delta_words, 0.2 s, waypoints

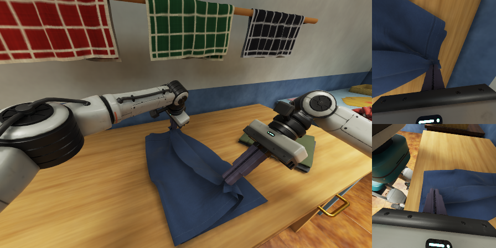R 117 292 217, -67 71 -21, -29 1 96, 4. L -61 324 537, -12 82 56, -63 -50 59, 2. Base. Head -8 30. Camera 1196, 0 50 87, 100 0 0

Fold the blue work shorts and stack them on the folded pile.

R right 1 close 2 L away 1 tipaway 0 close 2 B500500500
